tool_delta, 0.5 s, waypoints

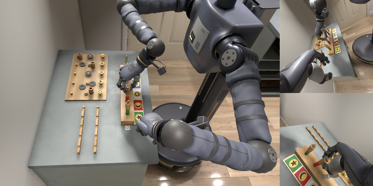R 5 704 597, -5 100 -1, -91 -5 -41, 11, tips 15 34 123, 24 60 125, 5 60 124, -10 43 56, -22 42 51. L 91 625 331, 0 100 0, 41 0 -91, 31, tips 15 -24 124, 24 -70 125, 6 -70 125, -10 -40 66, -21 -39 60. Base. Camera 829, 6 77 63, 100 -8 0

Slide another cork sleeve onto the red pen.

R500500522500500500489t503522491i497488496m500488495r500500500l500500500 L499500500500500500499t501500500i500500500m500500500r500500499l501499499 B500500500
